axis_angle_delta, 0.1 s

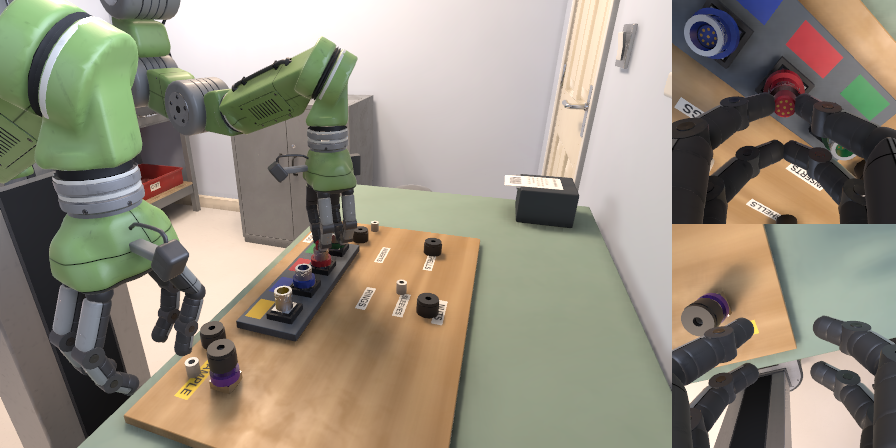R 444 -273 108, 0 0 -100, -24 -97 0, 40, tips 18 -28 147, 18 28 147, -18 28 147, -18 -28 146. L 499 68 78, 0 0 -100, -63 78 0, 11, tips 18 13 146, 18 -13 146, -18 -6 144, -18 6 144. Base. Camera 729 -501 374, -33 85 -40, 94 35 -2

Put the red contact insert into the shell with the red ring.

right position: 0.0 0.0 0.0; gripper: 4.0; thumb: 0.0 0.0 0.0; index: 0.0 0.0 0.0; middle: 0.0 0.0 0.0; ring: 0.0 0.0 0.0
left position: 0.1 0.0 0.0; rotation: 0.02 0.05 -1.00 0.9; gripper: 0.9; thumb: 0.0 0.1 0.0
base: 0.0 0.0 0.0
